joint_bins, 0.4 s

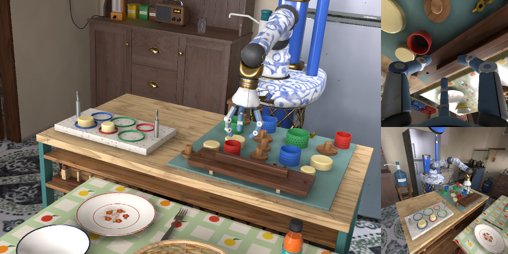R joints -22 63 -31 53 28 65 -29, 700 89 128, 10 -2 -99, 90 44 8, 59, tips 0 -38 146, 33 19 146, -32 18 146. Torso joints 567. Base. Camera 2036 517 698, -84 -38 -38, -43 90 6

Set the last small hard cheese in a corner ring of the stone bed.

88 136 113 132 145 120 199 110 128 128 128 128 128 128 127 128 128 127 128 128 128
